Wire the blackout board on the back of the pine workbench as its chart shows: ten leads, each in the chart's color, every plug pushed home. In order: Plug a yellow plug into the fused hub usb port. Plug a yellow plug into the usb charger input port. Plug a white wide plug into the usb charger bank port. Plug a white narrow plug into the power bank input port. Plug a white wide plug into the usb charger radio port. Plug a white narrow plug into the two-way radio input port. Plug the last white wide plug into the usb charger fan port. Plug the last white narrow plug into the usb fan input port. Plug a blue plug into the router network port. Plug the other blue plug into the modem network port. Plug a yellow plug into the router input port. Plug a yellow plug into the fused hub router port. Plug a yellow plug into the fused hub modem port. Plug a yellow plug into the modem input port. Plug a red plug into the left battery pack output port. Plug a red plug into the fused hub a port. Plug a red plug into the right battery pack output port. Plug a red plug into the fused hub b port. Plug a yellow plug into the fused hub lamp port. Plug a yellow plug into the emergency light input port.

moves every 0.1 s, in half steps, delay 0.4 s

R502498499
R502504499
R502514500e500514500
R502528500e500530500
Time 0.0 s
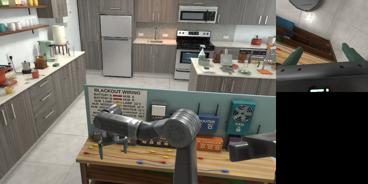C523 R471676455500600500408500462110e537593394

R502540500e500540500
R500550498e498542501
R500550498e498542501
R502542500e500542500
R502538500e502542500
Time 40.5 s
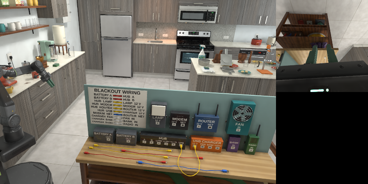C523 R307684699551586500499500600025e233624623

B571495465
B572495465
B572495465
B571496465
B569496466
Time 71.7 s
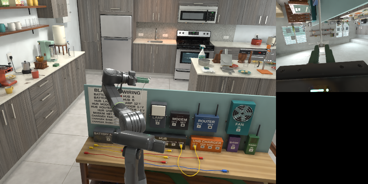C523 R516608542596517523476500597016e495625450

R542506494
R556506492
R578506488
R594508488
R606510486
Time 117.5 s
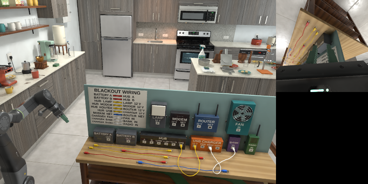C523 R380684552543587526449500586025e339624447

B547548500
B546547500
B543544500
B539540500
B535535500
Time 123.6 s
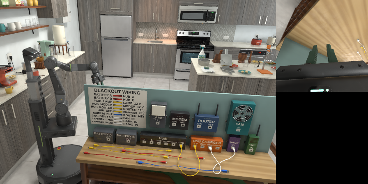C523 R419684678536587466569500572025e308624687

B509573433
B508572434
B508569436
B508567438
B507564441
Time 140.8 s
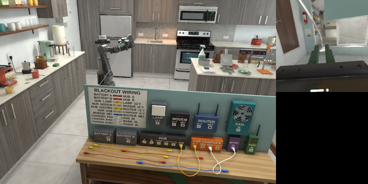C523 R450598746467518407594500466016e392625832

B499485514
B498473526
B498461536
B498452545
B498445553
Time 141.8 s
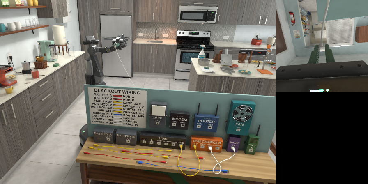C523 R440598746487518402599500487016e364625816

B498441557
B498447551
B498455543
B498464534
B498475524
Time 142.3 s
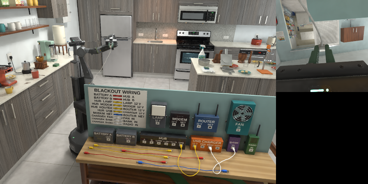C523 R430598741510518402599500510016e341624793

B499487513
hold
hold
hold
hold
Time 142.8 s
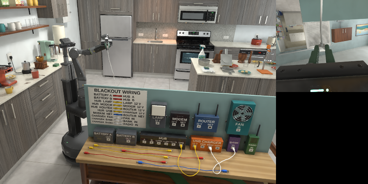C523 R425598737523518404597499523016e331625780

hold
hold
hold
B500498502
B500493507
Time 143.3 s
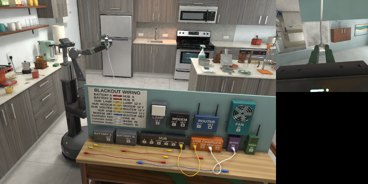C523 R426598738523518404597500524016e331624780

B499485514
B499477521
B499470528
B499464534
B499457540
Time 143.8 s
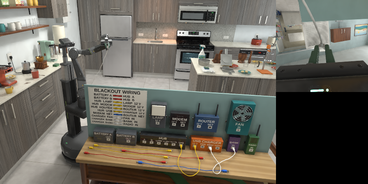C523 R426598738525518405597500525016e330624777

B499451546
B499446551
B499441556
B500437560
B500433563
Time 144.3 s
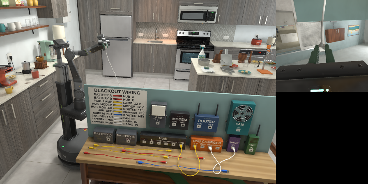C523 R421598734536518408593500537016e321624759

B500431565
B500429567
B500427568
B500427569
B501427569
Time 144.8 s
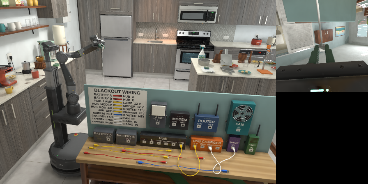C523 R416598725555518418583500556016e312624727

B501429567
B500430565
B500433563
B500437560
B499441556
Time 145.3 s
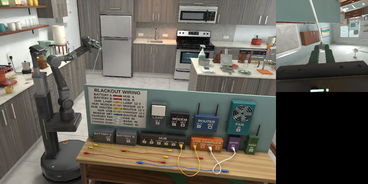C523 R412598714574518435566500575016e311624690

B499446551
B499451546
B499457540
B499463535
B499470528
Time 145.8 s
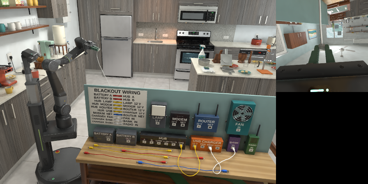C523 R411598704586518452549500587016e316624664

B499478521
B499485514
B500492508
B498497504
B494497506
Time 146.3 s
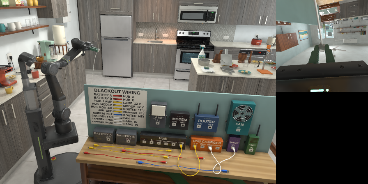C523 R412598697592518465536500593016e324624642

B488493513
B481489520
B474485527
B469482533
B464479538
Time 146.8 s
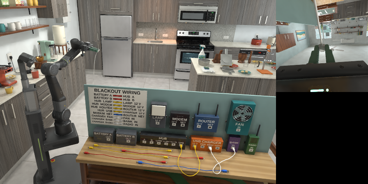C523 R410598697593518468533500595016e323624638

B459476544
B455472549
B451469554
B447467557
B444465561
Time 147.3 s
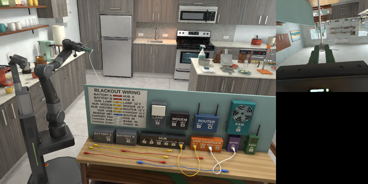C523 R394598691596518479521500598016e314624622

B442463563
B440462565
B439461567
B438461568
B438461568
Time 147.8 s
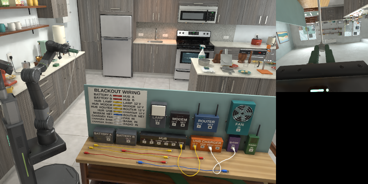C523 R366598678598518500500500600016e303624592

B439461567
B440462565
B442464563
B444465561
B447467557
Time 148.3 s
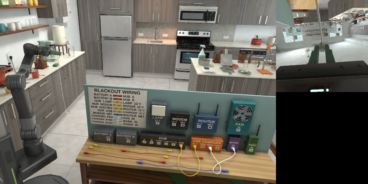C523 R341598657596518522478500597016e298624564

B451470553
B455473549
B460475544
B465478538
B470482532
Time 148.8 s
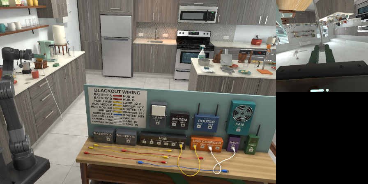C523 R319598628587518545454500589016e302625524

B475486526
B481490520
B488493513
B494497507
hold
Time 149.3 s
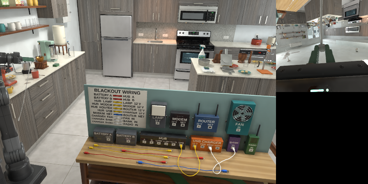C523 R310598609580518558441500581016e308625505

hold
hold
hold
hold
B499499500
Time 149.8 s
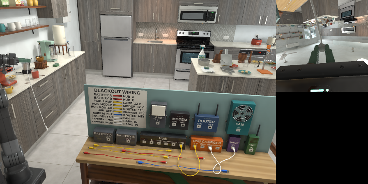C523 R308598605578518560439500579016e309624502

B494494500
B486486500
B478478501
B470471501
B464464501
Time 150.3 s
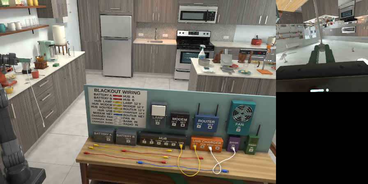C523 R308598605578518560439500579016e309624501

B459459501
B456456501
B453454501
B452453501
B453453501
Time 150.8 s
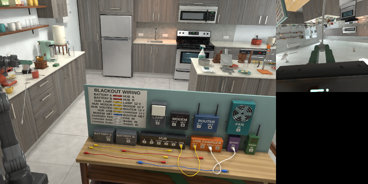C523 R321598589578518560439500579016e324624483

B456456501
B459459501
B464464501
B470471501
B478478501
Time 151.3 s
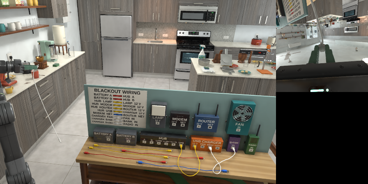C523 R342598561577518561438500579016e345625455

B486486501
B494493500
B499496500
B500491500
B500483500
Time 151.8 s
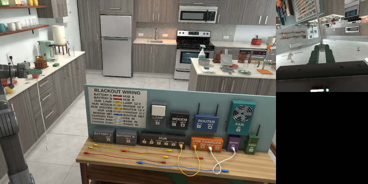C523 R356598542577518561438499578016e358625439

B500475500
B500468500
B500461500
B500455500
B500449500
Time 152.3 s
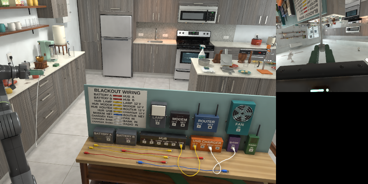C523 R359598542577518561438500578016e362624439

B499444500
B499439500
B500435500
B500432500
B500430500
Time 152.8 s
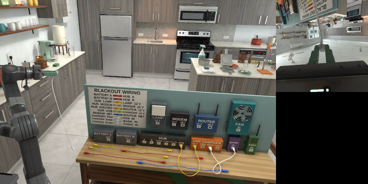C523 R384598539577518561438500578016e390624435

B500428500
B500427500
B500427500
B499428500
B499429500
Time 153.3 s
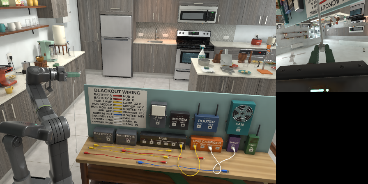C523 R420598535577518561438500578016e426624431

B500432500
B500435500
B500439500
B500443500
B500448500
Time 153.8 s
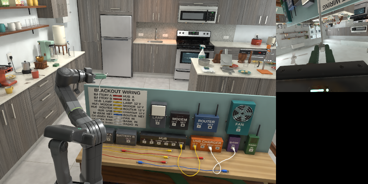C523 R459598530577518561438500578016e464624427

B500454501
B500461501
B500467500
B500474499
B500481500
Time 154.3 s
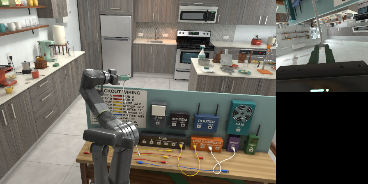C523 R490598527577518561438500578016e494625423

B500489500
hold
hold
hold
R501502504500504500500
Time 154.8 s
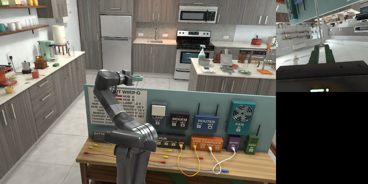C523 R504598525577518561438500578016e505625422

R505504509500506500500
R505508519500512500500
R509510524500518500500
R509512531500522500500
R509514531499522498500
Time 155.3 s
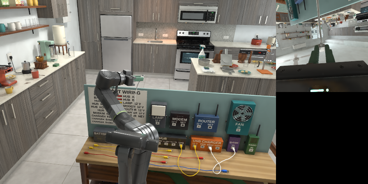C523 R505598525578518560439500579016e506624422

R509514531499522498500
R508512529500522500500
R508512529500522500500
R510514528500522500500
R510514526502520499500
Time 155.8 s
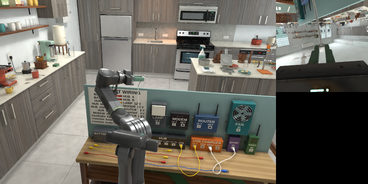C523 R507602533587518546454500589016e497624435

R513512523502518499500
R516510514499512498500
R523508506499508498500
R524506497
R526506497
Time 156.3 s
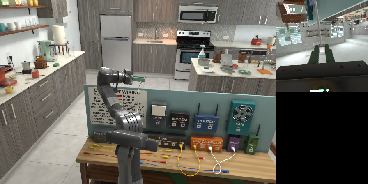C523 R509605540594518529470500596016e491625447

R527506494
R529508494
R529508494
R528508496
R527506494
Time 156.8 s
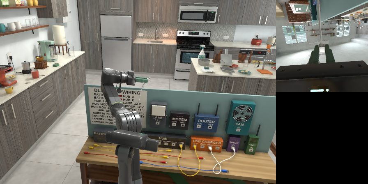C523 R515607542596517523477500597016e491625449

R531506493
R544506494
R560508493
R582508489
R600508484
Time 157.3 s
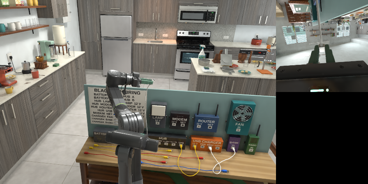C523 R522610541596517523477500597016e494624445

R608510484499498502500
R606518485499498504500
R602532486500498506500
R600544486498498509500
R598552485497496511500
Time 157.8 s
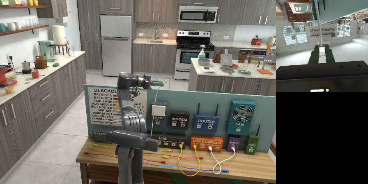C523 R543612539596517523477500597016e497624438

R595558484497496513500
R593560484496496514500
R594560486496496514500
R594560486496496514500
R593560484497496513500
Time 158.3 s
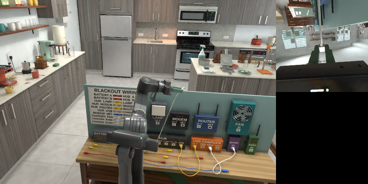C523 R568621536594524524475500597016e498624434

R592560487496496514500
R592560487496496514500
R594560486496496514500
R594560486496496514500
R594560486496496514500
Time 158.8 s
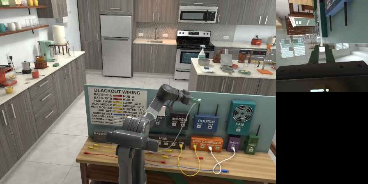C523 R596639531589537527471500596016e500624438

R593560484496496514500
R589560485496494514500
R584562489495492512500
R565572494494482514500
R543582498492472515500
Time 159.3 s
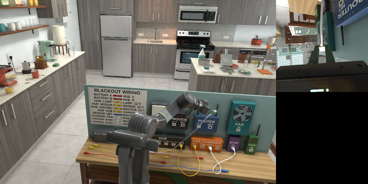C523 R619654528583549528468500595016e507625446

R521588502492460515500
R507596509490452517500
R499598511488448516500
R496600509485448515500
R496598507483448515500
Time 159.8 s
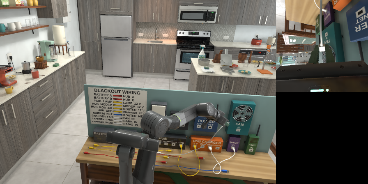C523 R639675526569562538452501588016e523629455

R496600507483448513500
R497600505482446511500
R499598504482448509500
R500596506483452507500
R500592508485458504500
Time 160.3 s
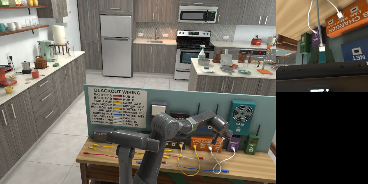C523 R640702529537576554417500556016e538635460

R500576516488470501500
R501558525492484500500
R500534523498494499500
R500516516500498500500
hold
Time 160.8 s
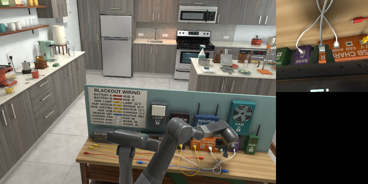C523 R641728531508585551401500516016e555647469

R499500502
hold
hold
hold
hold
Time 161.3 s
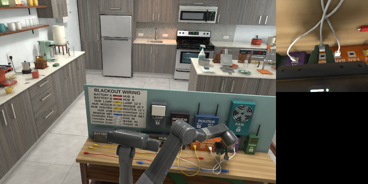C523 R641735536505587550401500511016e557650472

R497496497
hold
R497496497
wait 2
R502496516
R505496532502500499500
R503500534
R503498526
